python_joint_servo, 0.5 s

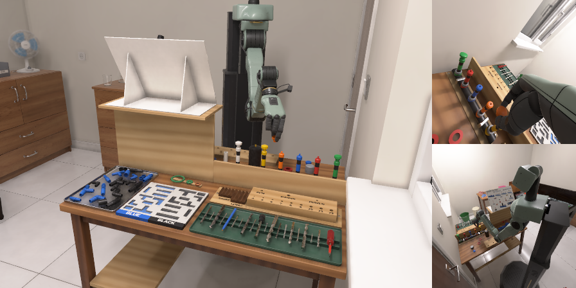R joints 6 28 111 2 -102 -3, 677 -34 196, -1 -1 -100, 100 -4 -1, 10, tips 20 37 149, 21 79 150, 8 54 76, -14 52 67. Torso joints 610. Base. Camera 1927 -451 642, -93 13 -35, 13 99 2
arm.servo_j([0.098, 0.488, 1.935, 0.027, -1.787, -0.044])
arm.gripper.move(0.010)
arm.move_thumb(0.020, 0.037, 0.149)
arm.move_index(0.021, 0.079, 0.150)
arm.move_middle(0.008, 0.054, 0.076)
arm.move_ring(-0.014, 0.052, 0.067)
torso.move(0.610)
base.move(0.000, 0.000, 0.000)

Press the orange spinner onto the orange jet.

arm.servo_j([0.053, 0.512, 1.802, 0.009, -1.668, -0.017])
arm.gripper.move(0.000)
arm.move_thumb(0.020, 0.047, 0.145)
arm.move_index(0.022, 0.069, 0.147)
